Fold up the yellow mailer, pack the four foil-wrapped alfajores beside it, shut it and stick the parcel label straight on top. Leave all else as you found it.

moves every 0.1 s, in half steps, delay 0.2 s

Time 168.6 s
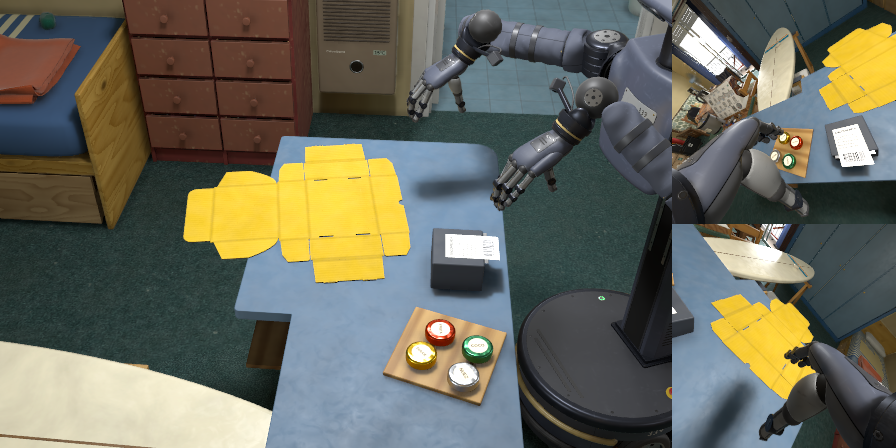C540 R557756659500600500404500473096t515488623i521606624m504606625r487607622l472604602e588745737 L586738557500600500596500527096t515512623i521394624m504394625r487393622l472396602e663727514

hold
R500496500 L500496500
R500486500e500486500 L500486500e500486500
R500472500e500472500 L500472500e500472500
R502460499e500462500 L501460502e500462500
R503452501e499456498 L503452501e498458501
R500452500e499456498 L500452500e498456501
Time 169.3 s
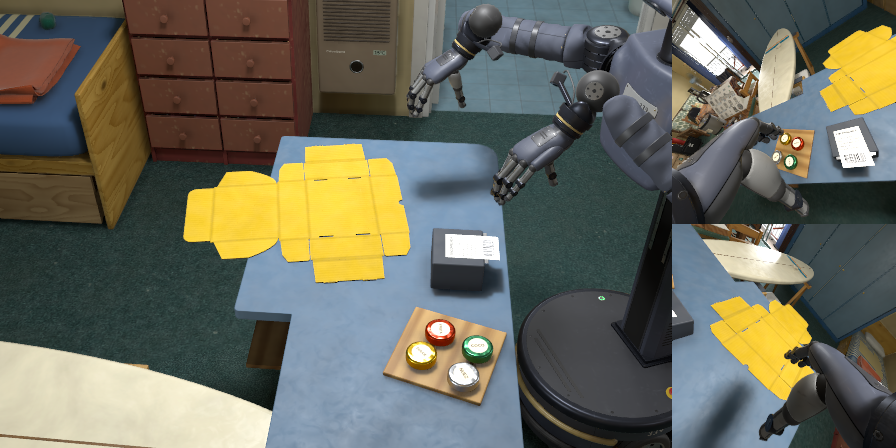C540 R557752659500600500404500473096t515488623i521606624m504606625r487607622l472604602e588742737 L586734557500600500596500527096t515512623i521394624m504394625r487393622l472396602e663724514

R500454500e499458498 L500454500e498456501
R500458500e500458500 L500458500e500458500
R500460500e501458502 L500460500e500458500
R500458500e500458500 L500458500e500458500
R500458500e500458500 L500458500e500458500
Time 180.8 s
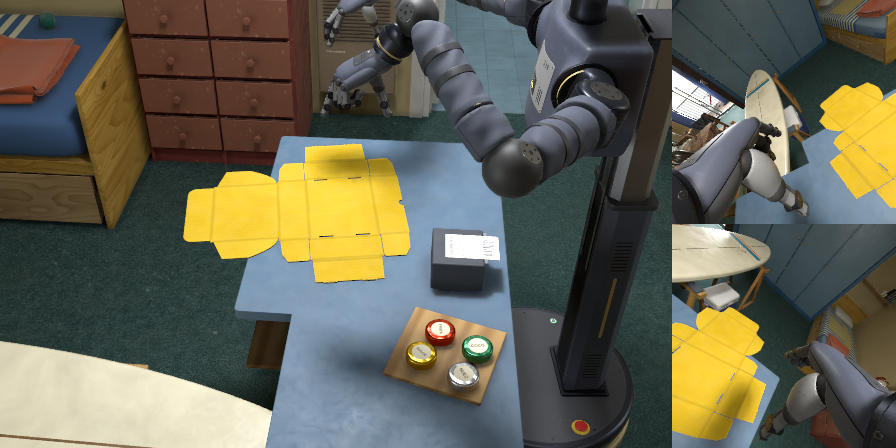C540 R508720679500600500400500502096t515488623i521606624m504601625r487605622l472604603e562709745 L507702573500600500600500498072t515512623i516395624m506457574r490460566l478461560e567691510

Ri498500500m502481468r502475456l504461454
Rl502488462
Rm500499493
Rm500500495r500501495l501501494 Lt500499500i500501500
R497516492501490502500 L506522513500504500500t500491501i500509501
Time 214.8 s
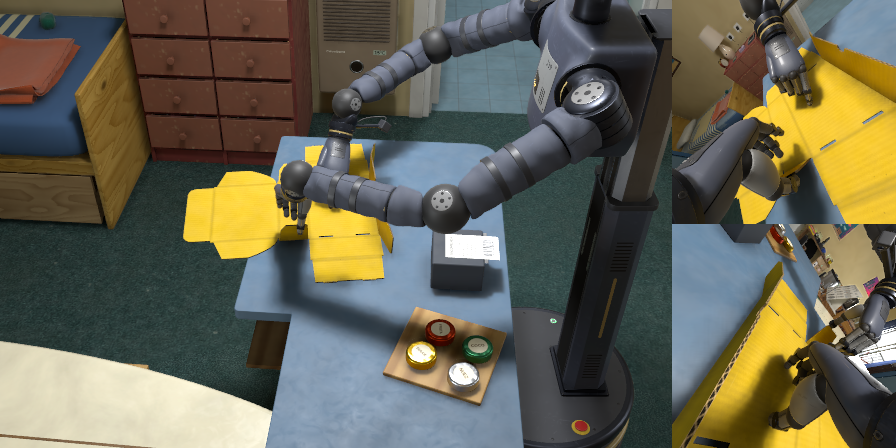C540 R494807649477597499493498400047t508504624i514588626m506543572r490541565l479539558e560748725 L475795608493600500510501401052t515482625i521396625m504434626r487428622l472410609e547743550

L492506505t500497500m500506500r500506500
L492506505t500497500m500506500r500506500
L491506504t500497500m500506500r500506500
L491506504t500496500m500506500r500506500
Lt500496500m500506499r500506499
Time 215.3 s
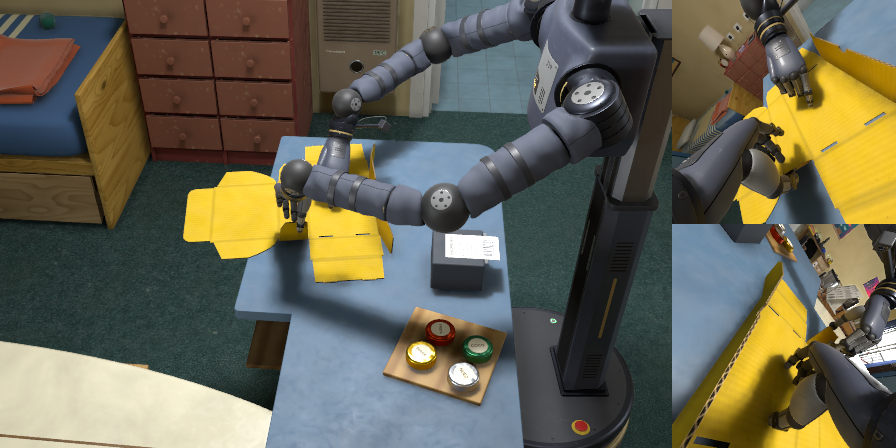C540 R494807649477597499493498400047t508504624i514588626m506543572r490541565l479539558e560748725 L475795609493600500510501401044t515478625i521396625m504443626r487437622l472410609e547743551

Lt500496500r500506499
Lt500496500r500506500
Lt500495500r500505500
Lt500495500r500504500
Lt500495500
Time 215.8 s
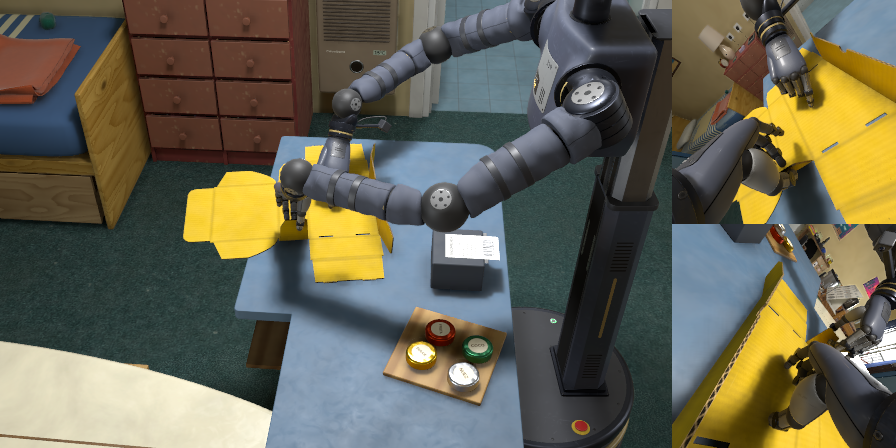C540 R494807649477597499493498400047t508504624i514588626m506543572r490541565l479539558e560748725 L475795609493600500510501401036t515473625i521396625m504450625r488446622l472410609e547743551

Lt500495499
Lt500495499
Lt500495500
Lt500498500i500502501r500495501
Lt502482493i500512503m500505497r500479500
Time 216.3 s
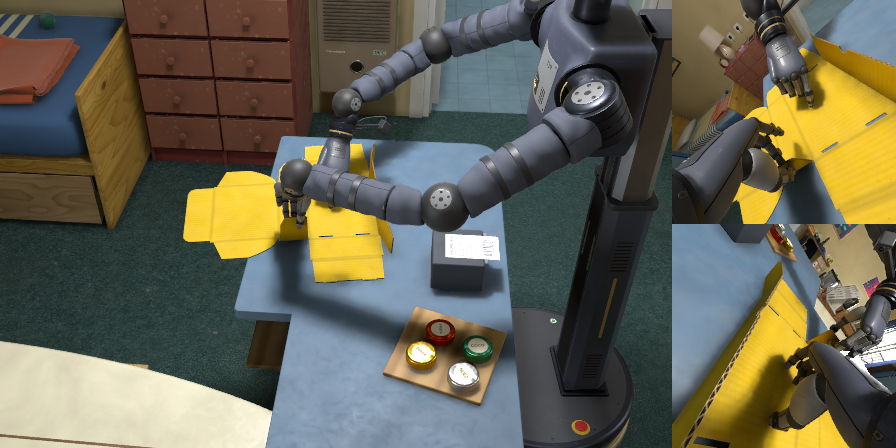C540 R494807649477597499493498400047t508504624i514588626m506543572r490541565l479539558e560748725 L475795609493600500510501401029t515467624i521396625m504450625r488449621l472410609e547743551

Lt504467483i499521504m500510495l500501500
Lt505462478i499524503m501513493l500502501
Lt505467481m502516491
Lt505471483i500507499m504519489r500499500l500502501
Lt506460482i500513493m505525488r500508500
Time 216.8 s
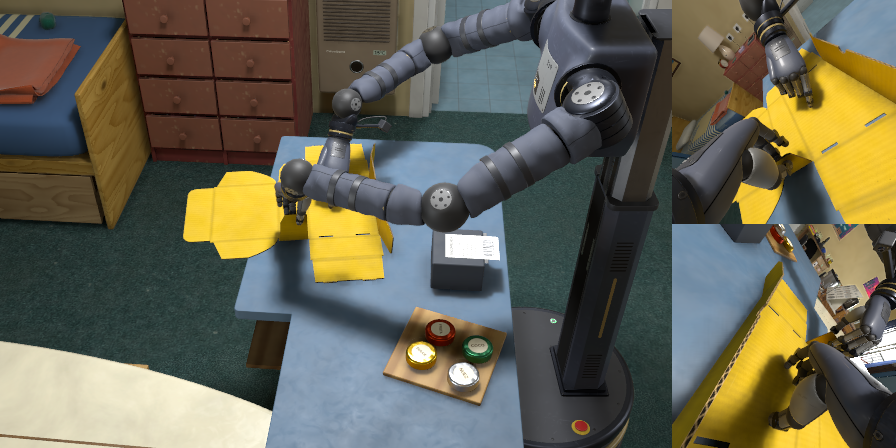C540 R494807649477597499493498400047t508504624i514588625m506543572r490541565l479539558e560748725 L475795609493600500510501400009t514458622i520423629m501446626r487428622l472411609e547743551

Lt506458481r500515500l501500500
Lt506458480i500508493m504526487r500514500
Lt506460478m504530484r500510500
Lt506459475m504533480r501506498
Lm504534479r501508497
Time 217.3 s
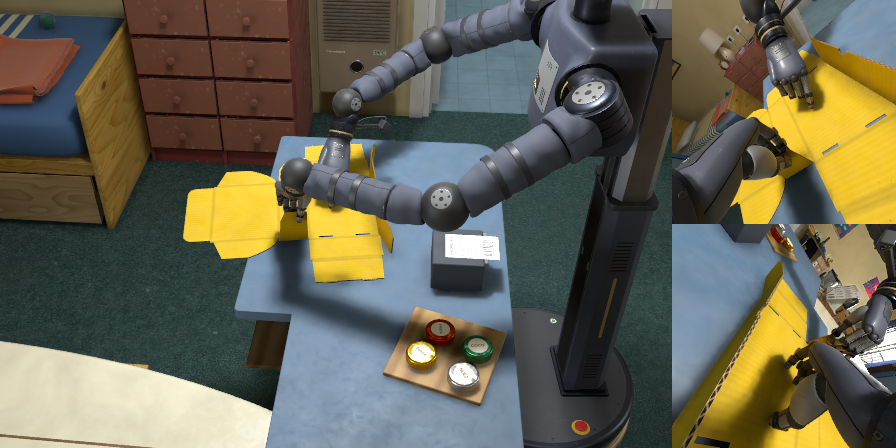C540 R494807649477597500493498400047t508504624i514588625m506543572r490541565l479539558e560748725 L475794610493600500509501400000t515452624i520438623m502441630r487439623l472412610e547743551

L496512498497496509500
L507512500498494525500
L517512501497494533500i500500501m503535478r501507497
L520512501497496535500
L519514504497496535500
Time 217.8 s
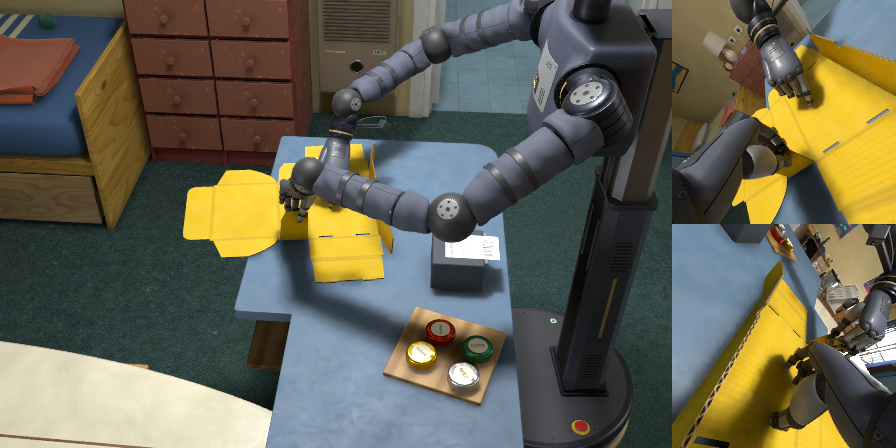C540 R494807649477597500493498400047t508504624i514588625m506543572r490541565l479539558e560748725 L477794610480598499510502401000t514452624i520438622m503441630r487438623l472412610e550745546

L520516506499494534500
L520518506500496536500
L519520504500496536500t507460476i500500499
L522524505499496534500
L526528507500494533500
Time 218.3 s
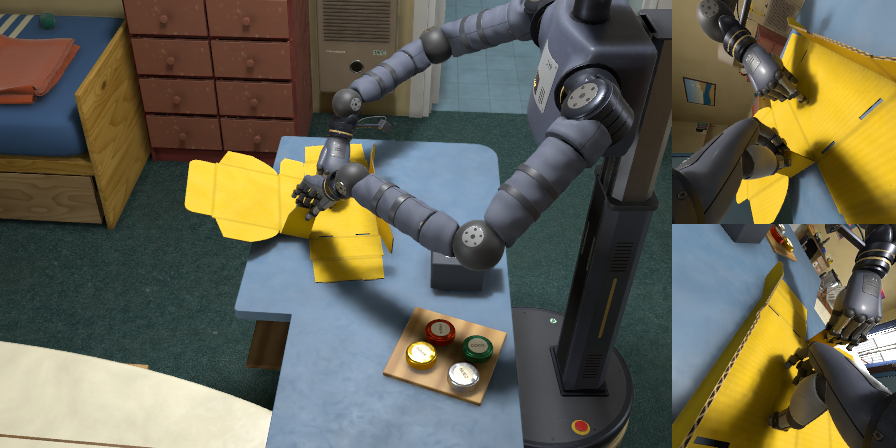C540 R494807649477597499493498400047t508504624i514588625m506543572r490541565l479539558e560748725 L482794611447585497511504401000t514452624i520438623m503440630r487437623l473412610e561751533

L526534507500494526500t508460476m503536477r500508497
L525538505503494515500
L518542505503494498500
L513546506502494482500
L507548503503494467500t509460476m504536476r501506498
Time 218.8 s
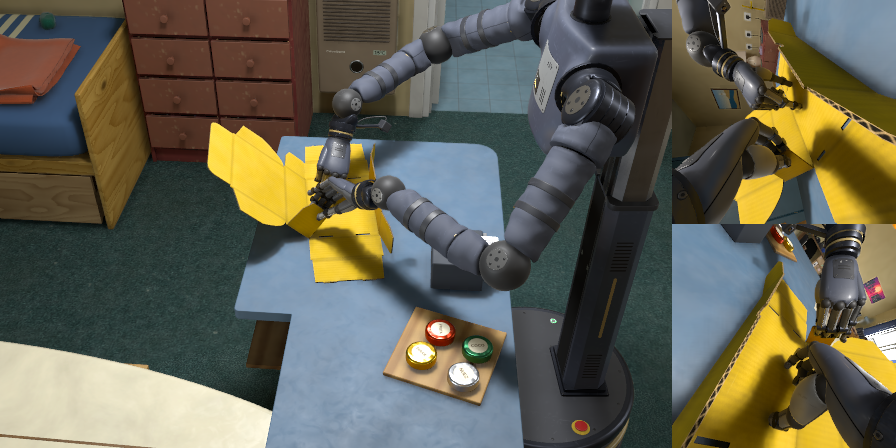C540 R494807649477597500493498400047t508504624i514588625m506543572r490541565l479539558e560748725 L489796613428569496513508401000t513452624i520438623m503441630r487437623l472412610e574761530

L501550502504494459500t509456472m503525488r501508497
L493550500504494455500
L488550500501494454500
L485546503502494458500t509463476i500508498m504528486
L488548503501496466500t508467478i500514496m505529485
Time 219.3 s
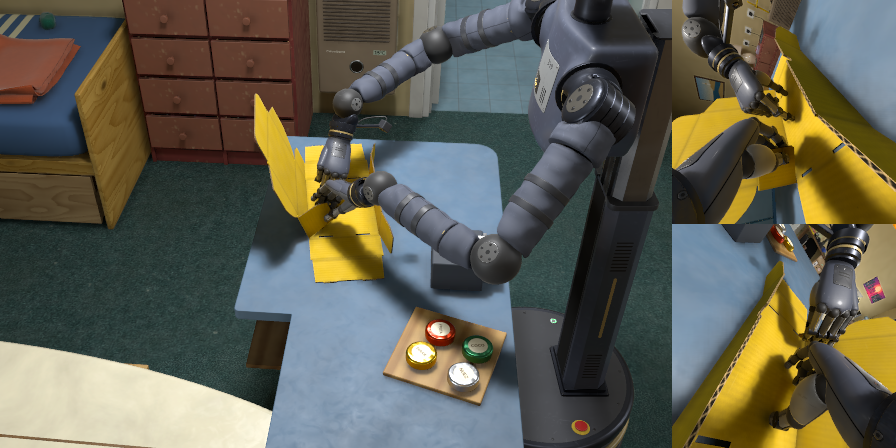C540 R494807649476597500493498400046t507504624i514589625m506543572r490541565l479539558e560748725 L492801616448586498517508402000t513446622i520431624m501440630r487438622l472412610e570759532

L491550504500496474500
L493550507500498478500t505469479i500518495r500501500
L495548503499498484500t506467476i501512497m504525488r500502500
L496546501
L496544501497498488500
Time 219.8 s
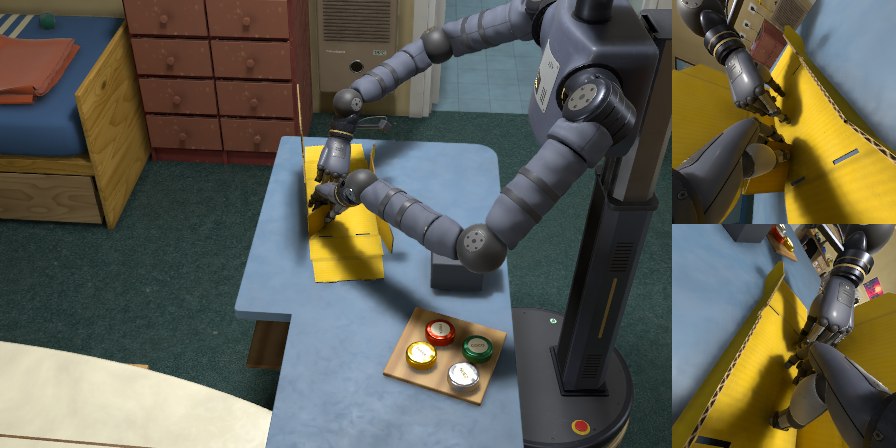C540 R494807649476597500493498400046t507504624i513588625m506543572r490541565l479539558e560748725 L491805619465594499520507402000t516443621i519427625m501442629r488444620l476412609e564757538

hold
R498550508
R495522510i502506500m500500501
R489486509t508495500i502507500r500500501l500500501
R490456514501508494500t507494500i502506500m500500502 Lr500502500l495499500
R495440522498518497500t502496500e504466536
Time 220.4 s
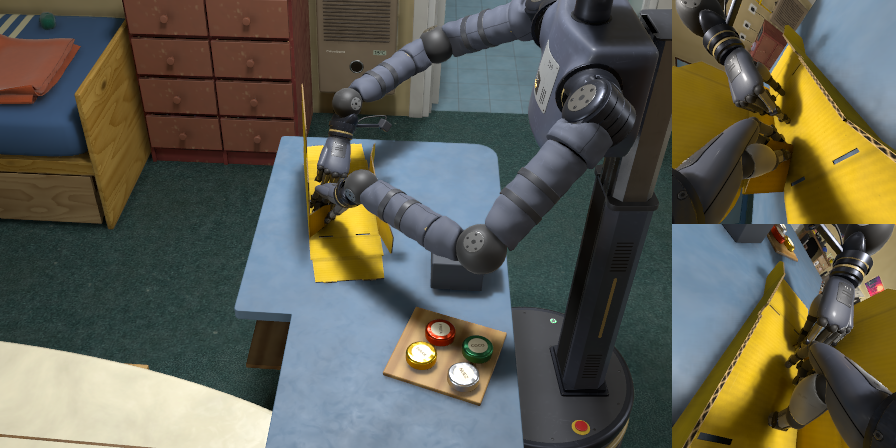C540 R494807650478598501494499400050t511502624i514592625m506543573r490541565l479539558e560747726 L491805619464593500520507402000t517443621i520426625m503442629r488446620l478413609e564758538

R507454536498526494500
R507468543497532492500
R509476547497534492500 Lr499501500
R509478547497534492500
R509478547497536492500
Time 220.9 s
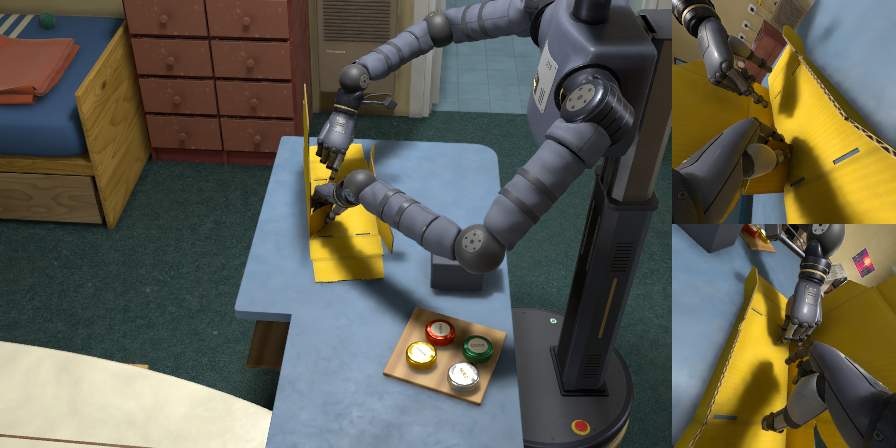C540 R496794658483598504472499404058t515497625i515596625m506543574r490541566l478539559e563741735 L491806619465594500519507402000t518443621i520426625m503443628r489448620l479414610e563758538

R508480545498536494500
R509484539498534494500 Lr500502499
R510488534496534493500
R510494530497536495500
R507498526497536495500
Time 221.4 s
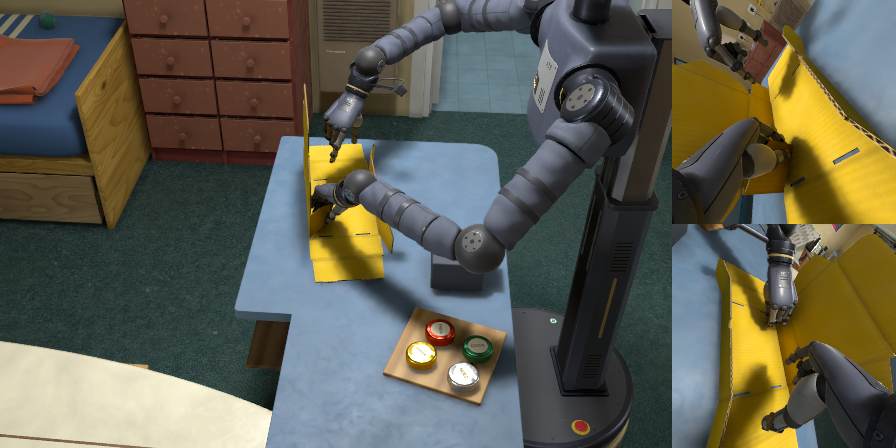C540 R501787669489599506442499418058t515497625i515596625m506543574r490541566l478539559e571737745 L491806619465594500519507402000t518443621i520426625m503443628r489448620l479414610e563758538

R508502523497534495500
R509502521497534495500
R509504518495536496500
R509506518495536496500
R509508518495534496500
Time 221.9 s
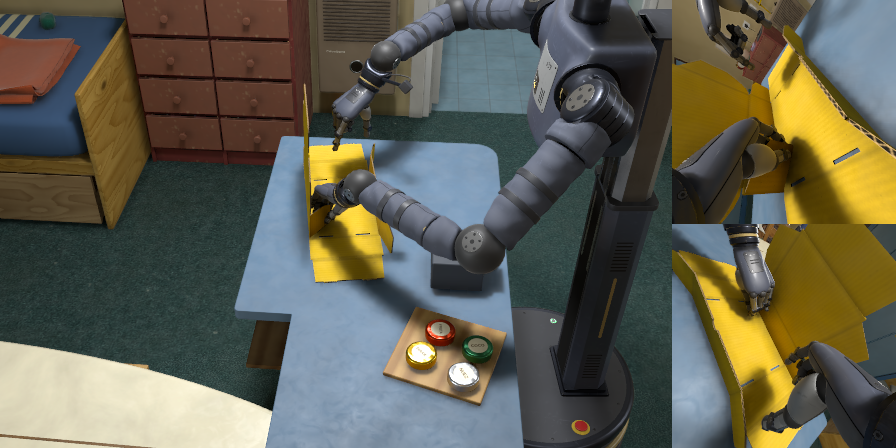C540 R506785676495600505418498442058t515497625i515596625m506543574r490541566l478539559e577737750 L491806619465594500519507402000t518443621i520426625m503443628r489448620l479414610e563758538

R511508517496534498500
R511506517498536497500e510502505
R508506516497536495500e507502503
R508508516495534496500e508506502
R509508518496534498500e508508502
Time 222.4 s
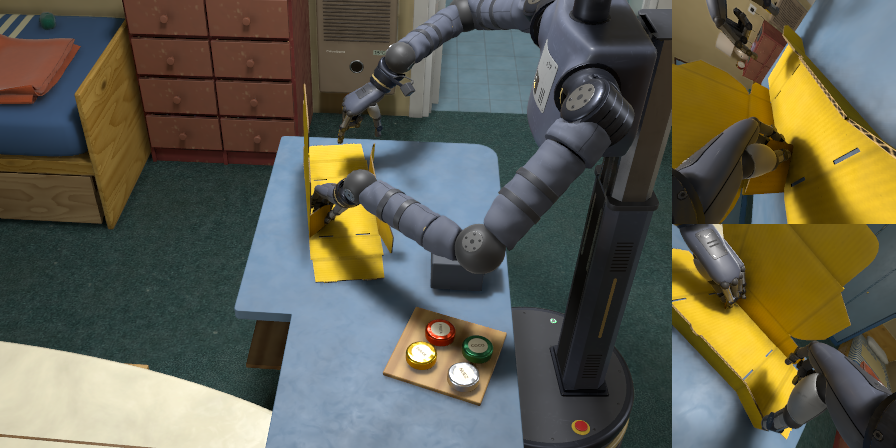C540 R511785680498600502404498473058t515497625i515596625m506543574r490541566l478539559e581738752 L491806619465594500519507402000t518443621i520426625m503443628r489448620l479414610e564757538

R504534514498524497500
R498572504499510498500
R491588501
R483584504
R464558504
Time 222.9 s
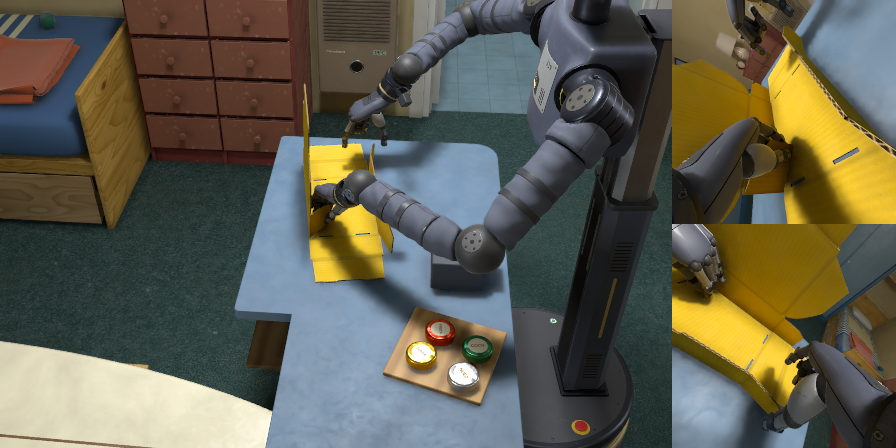C540 R514795683499600500400499493058t515497625i515596625m506543574r490541566l478539559e584742752 L491806619465593500519507402000t518443621i520426625m503443628r489448620l479414610e563758538

R443528504
R432508499494500499500
R432506492486500497500
R445506478482500498500e476502482
R460504464477500498500e481504481
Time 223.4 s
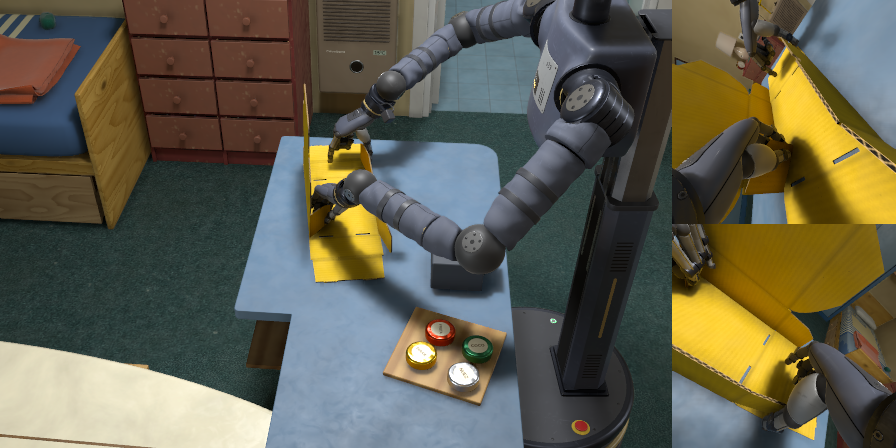C540 R503804682500600497400499493058t515497624i515596625m506543574r490541566l478539559e581748747 L491806619464593500519507402000t518443621i520426625m503443628r489448620l479414610e563758538

R477504446476500499500e486514478
R489504428480500499500t510508502e485522474
R494504418483502499500t519510504
R493506409483502499500t526512506
R491502439488502500500t536513509 L501544497498498487500
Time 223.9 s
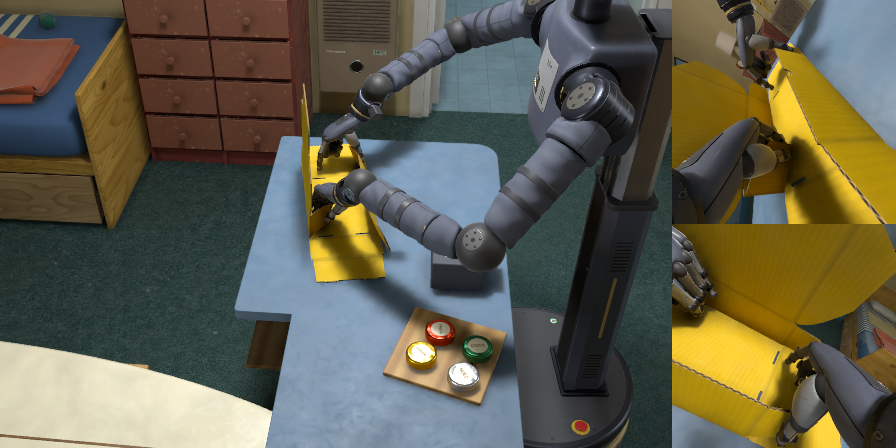C540 R498804673502598481400500492065t489490618i515596625m506543574r490541566l478539559e577749742 L491805619464593499520507402000t518443621i520427625m503443628r489449619l478415610e563758538

R487498487501504502500t545516511
R484494520509504503500t551519511
R485490536514504503500t546522508
R483488544517506504500t541522504 L501544497
R486488559520506501500t525515499
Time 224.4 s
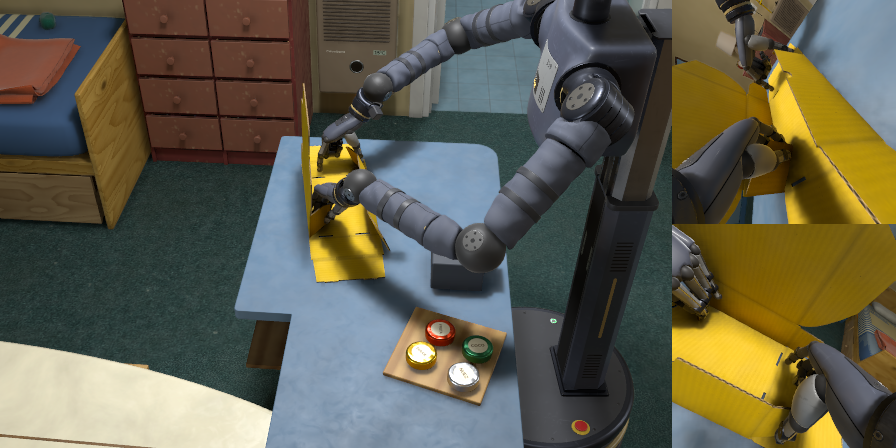C540 R498803674502599483400500491059t505495623i515596625m506543574r490541566l478539559e576749742 L491805619465594500520507402000t518443621i520427625m503443628r489449619l478414610e564758538

R483482561518504498500t520511499 L505540497
R476482559517504494500t513507498e489468512
R462490551513502484500t503499499 L507540496
R445496536506500477500t496495501
R439500509502500477500t485489502
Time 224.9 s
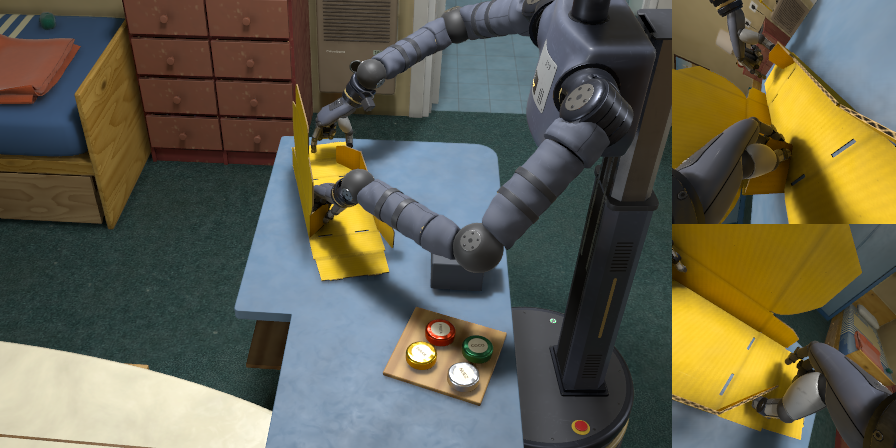C540 R493799690503600500400503493043t539511623i515596625m506543575r490541566l478539559e576743746 L490806619466594499521507402000t518442621i519425625m503443628r489449619l477414610e563758539

R444502484501500483500t482488501
R472506464t484491500
R502510451499500503500t489495499i500501500 L507540496
R529518460497502514500t494490498i500509498
R548524478493502522500t497490498
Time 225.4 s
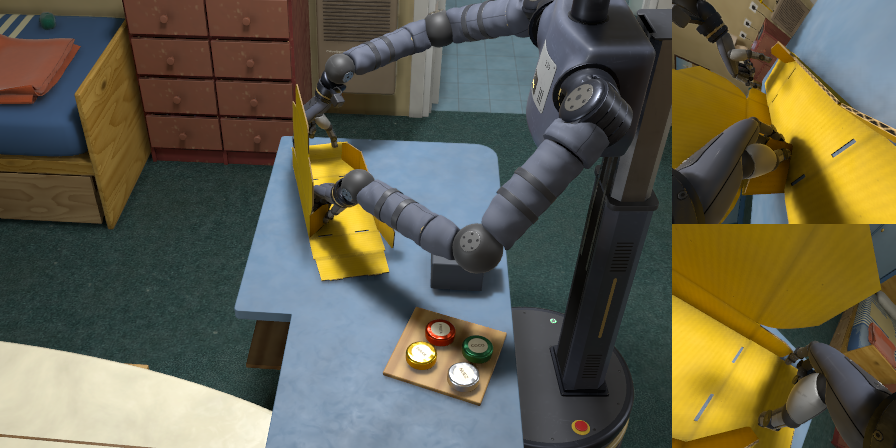C540 R483799687518598501402518493057t520498625i515597625m506543575r490541566l478539559e564741736 L490806619466594500521507402000t518442621i519425625m503443628r489449619l477414610e563758539

R553524479483500521500t499492499
R546522465476500518500
R529520450474502512500
R513514439476500504500
R504510433480500499500t501497499e494518480
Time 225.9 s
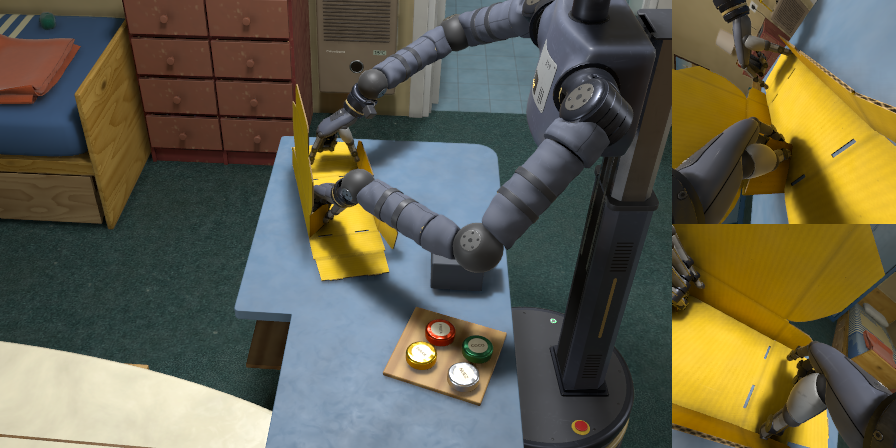C540 R495803678500599487400499493070t515489623i515605623m506543575r490541566l478539559e575747742 L490806619466594499521507402000t518442621i519425625m503443628r489449619l477414610e563758539

R505510430482500498500t505494498
R504512440484500498500t516494500
Rt525495503
R504512473t535495505
Rt540496506 L507540496
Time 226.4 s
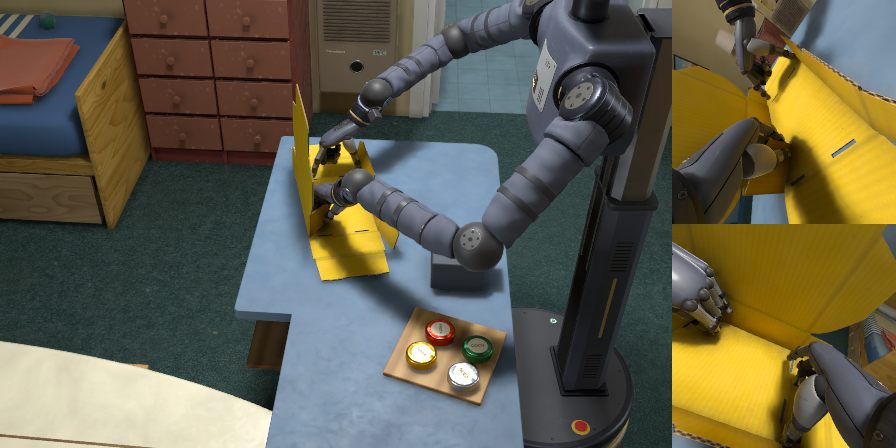C540 R496803666500596474400497491069t486490617i515605623m506543575r490541566l478539559e575751739 L490806619466594499521507402000t518442621i519425625m503443628r489449619l477414610e563757539

R500510488t530497500
R496504501t517497498
hold
R495504489496502498500t503498498 L507540496
R497506459491500497500t498498499
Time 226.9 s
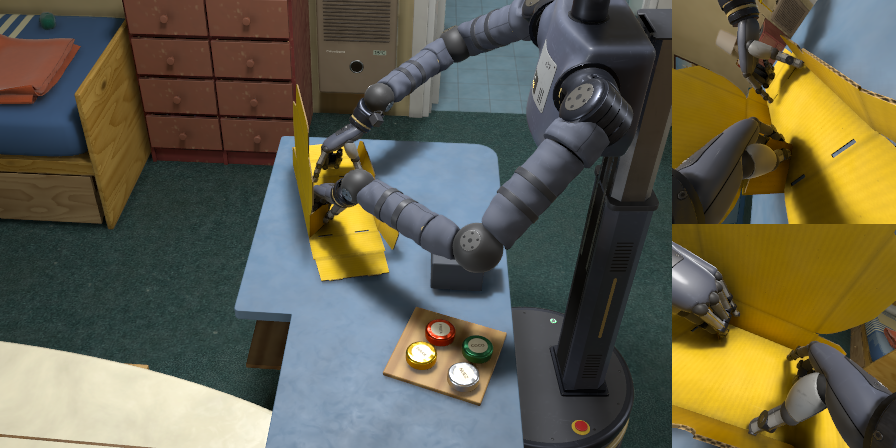C540 R497804662500596472400497493072t532488622i515605623m506543575r490541566l478539559e575753738 L490806619466594499521507402000t518442621i519425625m503443628r489449619l477414610e563757539

R499506451490500499500t492499500
R497504473493500500500t486501502
R496504493497500499500t487501502
hold
R496504501t495501500
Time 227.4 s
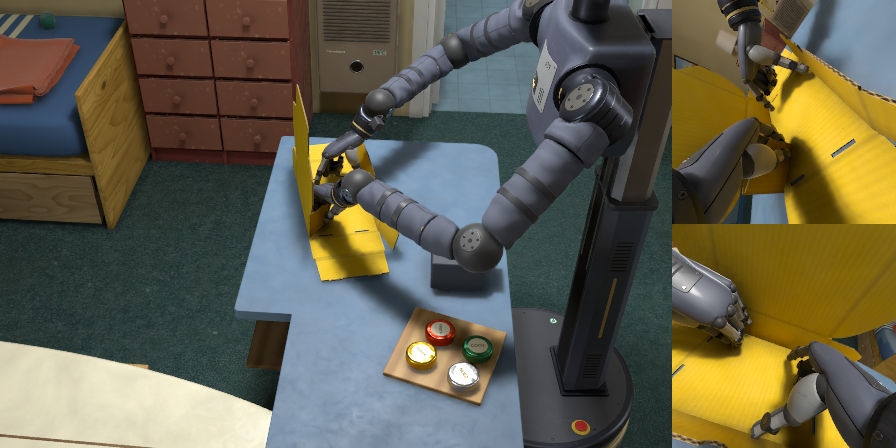C540 R498805654500594466400498493073t523486622i515605623m506543575r490541566l478539559e575756734 L490806619466594500521507402000t518442621i519425625m503443628r489449619l477414610e563757539

hold
hold
hold
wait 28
R494502513504500499500t500511502i500486502
R492500539513500498500t500516502i500482497
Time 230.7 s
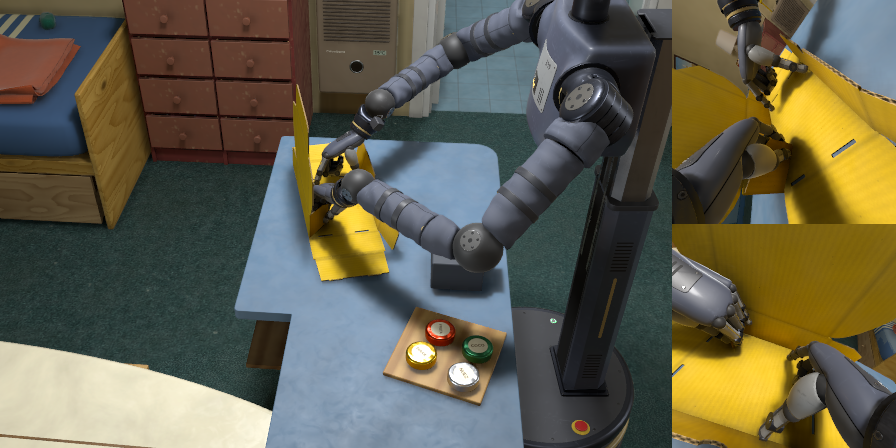C540 R498805655500594466400498493072t515488623i515605623m506543575r490541566l478539559e575756734 L490806619466594499521507402000t518442621i519425625m503443628r489449619l477414610e563757539

R491498559519500497500i500484495
R493496562525500498500i500487485
R492494558529500500500i501490486e493474519
R493494555532500501500t499499497i500496492e491474515
R492496550528496503500t500503493i501498496
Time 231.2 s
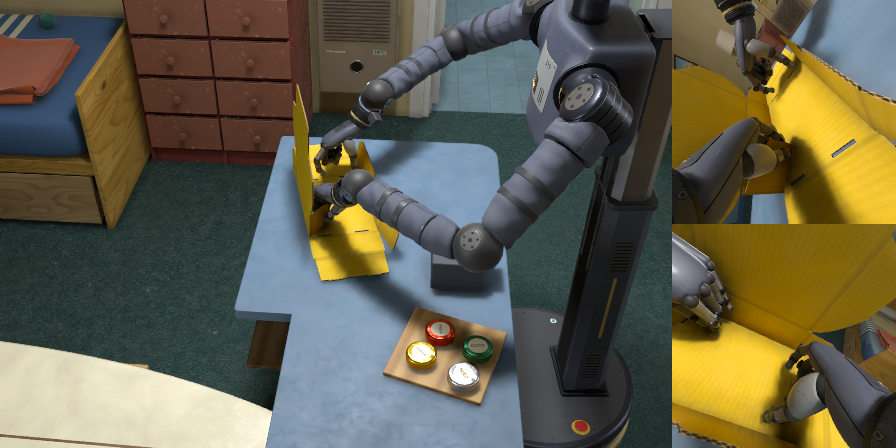C540 R497803667501598481400499493043t516505626i515582615m506543575r490541566l478539559e575752738 L490806619466594499521507402000t518442621i519425625m503443628r489449619l477414610e563757539

R491500544522486505500t500509486
R491504537513476506500t500511483
R491506534507470507500t500512494i500494498m500500499
R491508530505466508500t499497503i499500500m500501500
R491510530504464507500t500501497
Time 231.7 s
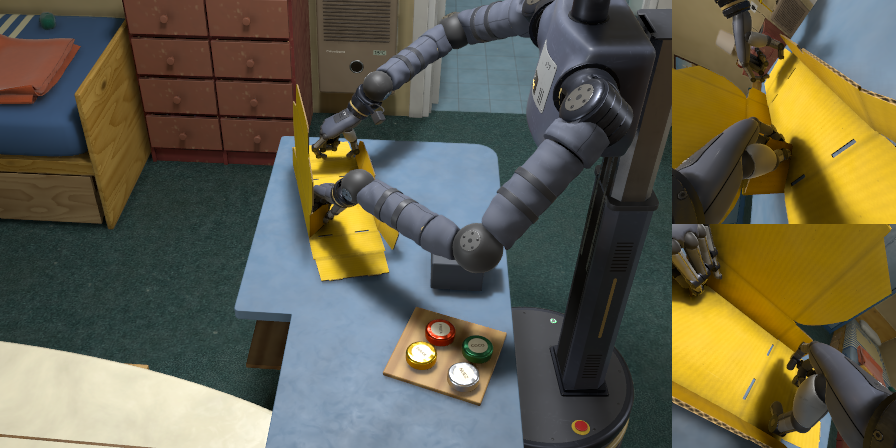C540 R496802680496600501402497480031t516515610i517577608m506543575r490541566l478539559e575746743 L490806619466594499521507402000t518442621i519425625m503443628r489449619l477414610e563758539

R489510531504466507500t500506496i501495499m500500499r500500499l501500499
R489508531505466508500t500500495i500501500m500499500r500500501l501500500
R491510530505466508500t499500500i500498499r499500500
R491508530504464507500t500497498i499504501m500500501l500500501
R489510531504464507500
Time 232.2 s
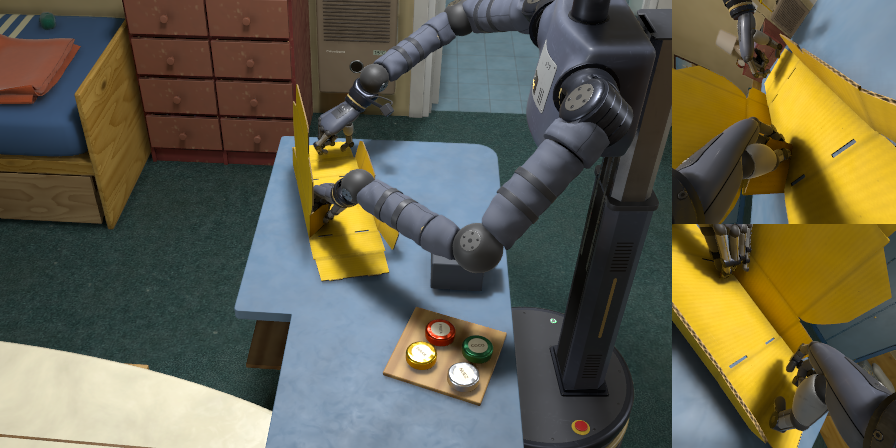C540 R494804689487599504414491449026t515518609i517574607m506543574r490541566l479539559e579740750 L490806619466594499521507402000t518442621i519425625m503443628r489449619l477414610e563758539

R489508531505466508500
R490508533505466508500i500501500
R489508531504464507500
R489510531504464507500
R491510530505464508500
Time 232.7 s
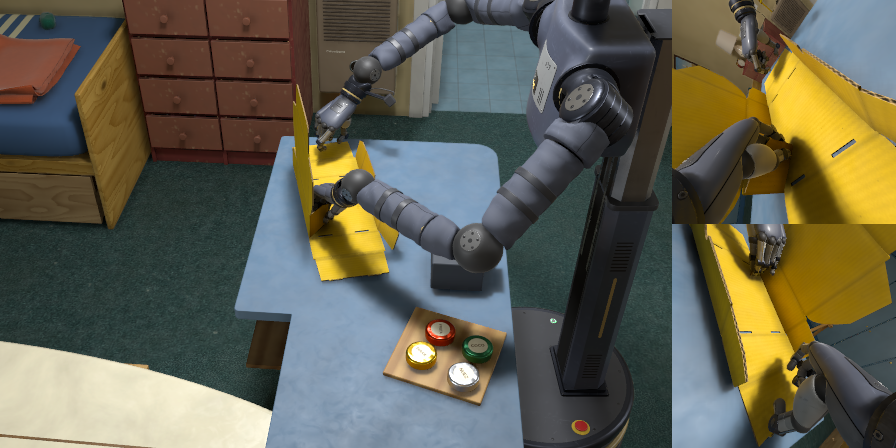C540 R492805697478598503436488424029t516516607i516577608m506543575r490541566l479539560e579733753 L490806619466594499521507402000t518442621i519425625m503443628r489449619l477414610e563758539

R491508523503472508500e501508497
R492504510501486504500
R494504502
hold
R496504501
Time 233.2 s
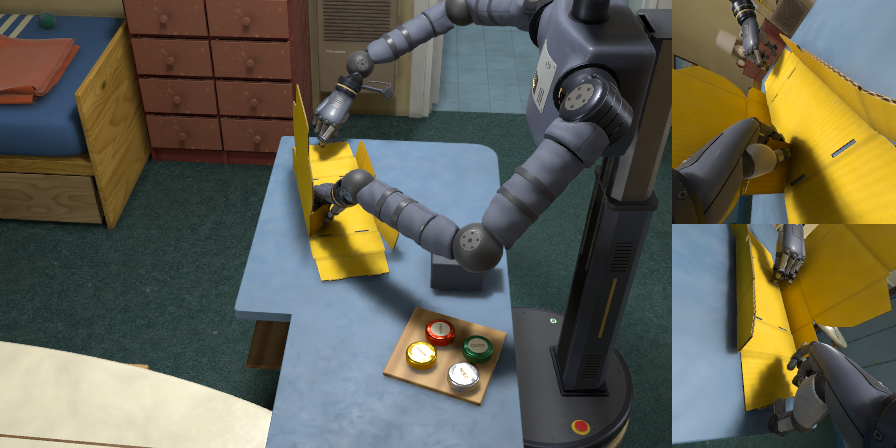C540 R491806703472596500456487411029t516516607i516577608m506544575r490541566l479539560e580734753 L490806619466594499521507402000t518442621i519425625m503443628r489449619l477414610e563757539

R497484499t499494507i499508510
R498444501t499492511i499509512 L507542496
R503420498499500498500
R510422486498506497500 L507544496
R520442468496514493500t500499502 L507546496
